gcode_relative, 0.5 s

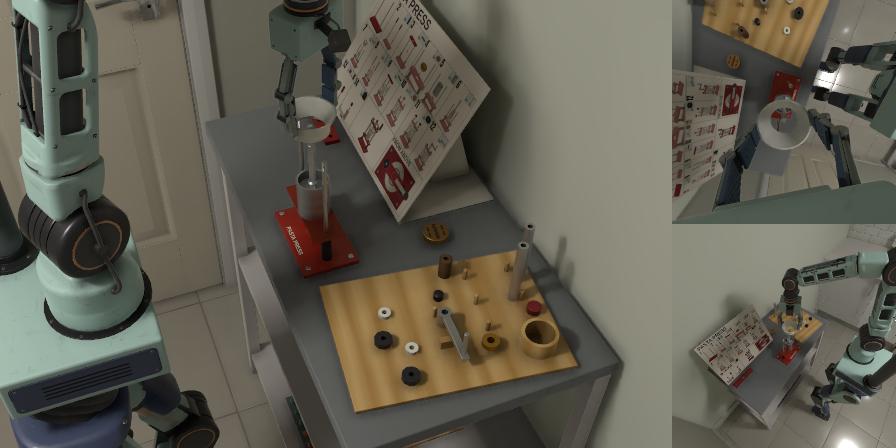R 403 151 286, -1 0 -100, -87 -50 0, 83. Base. Camera 82 -848 1089, 24 66 -71, 94 -35 -1

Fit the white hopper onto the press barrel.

G91 G1 X0.2 Y-1.0 Z-76.6 A0.0 B0.0 C0.0 S72.6
